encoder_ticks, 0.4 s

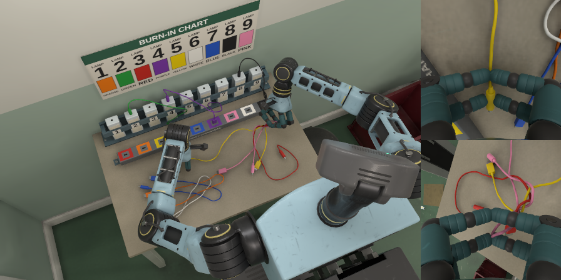R joints 54 28 -62 74 87 -99 21, 442 -118 910, -44 27 -86, 87 38 -33, 0, tips 19 -4 109, 19 6 110, -19 7 110, -19 -5 109. L joints 32 32 -46 84 44 -89 14, 482 217 818, -1 0 -100, -94 33 1, 0, tips 19 5 108, 19 -7 109, -19 -11 108, -19 11 108. Torso joints 773. Base. Camera -32 303 2125, 39 -14 -91, -37 -93 -1
2659,2371,1342,2887,3036,917,2283,0,19,-4,109,19,6,110,-19,7,110,-19,-5,109,2416,2418,1527,3007,2554,1037,2205,0,19,5,108,19,-7,109,-19,-11,108,-19,11,108,773,0,0,2048

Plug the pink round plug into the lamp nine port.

2662,2358,1337,2841,3025,926,2250,0,19,2,104,19,-5,101,-19,-4,101,-19,4,102,2418,2379,1508,2955,2529,1071,2205,0,19,2,105,19,0,103,-19,-5,104,-19,5,104,773,0,0,2048
